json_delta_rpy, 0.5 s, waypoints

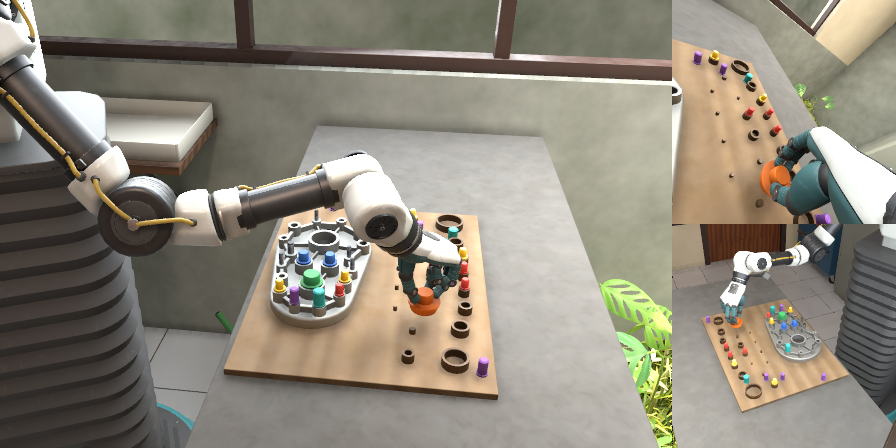R 593 -355 78, 5 1 -100, 96 27 5, 20, tips 15 29 124, 24 63 125, 7 65 126, -10 40 61, -21 40 55. Base. Camera 205 -1111 687, 26 82 -50, 95 -30 0

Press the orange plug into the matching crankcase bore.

{"arm": {"position": {"x": -44.2, "y": 114.9, "z": 34.0}, "rotation": {"roll": 0.2, "pitch": 0.2, "yaw": 22.7}, "grip": 0.05, "thumb": {"thumb_x": 1.3, "thumb_y": 17.0, "thumb_z": -5.2}, "index": {"index_x": -1.5, "index_y": -9.0, "index_z": -2.6}, "middle": {"middle_x": -0.7, "middle_y": -8.4, "middle_z": -3.6}, "ring": {"ring_x": 0.1, "ring_y": 0.9, "ring_z": -3.9}, "little": {"little_x": 0.0, "little_y": 0.0, "little_z": -2.7}}, "base": {"forward": -0.1, "left": -0.1, "turn_left": 0.0}}
